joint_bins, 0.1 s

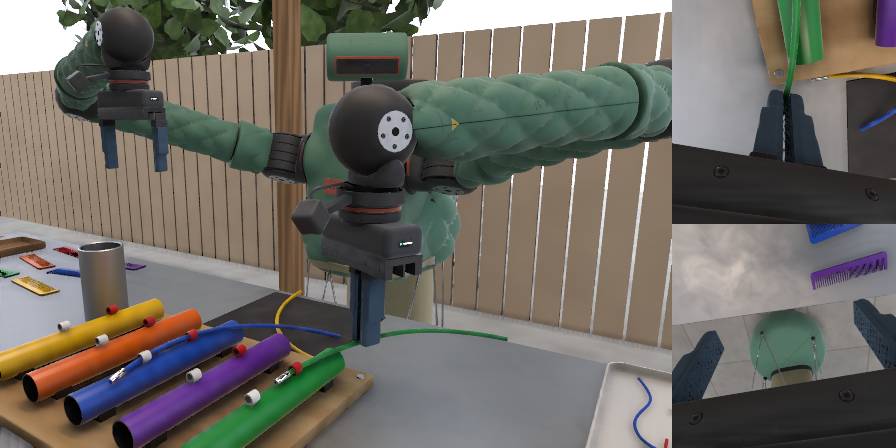R joints 113 42 -92 107 111 -98 67, 697 -137 1053, 0 0 -100, 0 -100 0, 110. L joints 114 50 -114 90 105 -83 7, 852 374 908, 2 -1 -100, -47 -88 0, 4. Torso joints 465. Camera 1313 587 1127, -86 -46 -20, -47 88 0

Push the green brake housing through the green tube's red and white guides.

128 128 128 128 128 128 128 255 128 126 128 126 129 126 127 0 128
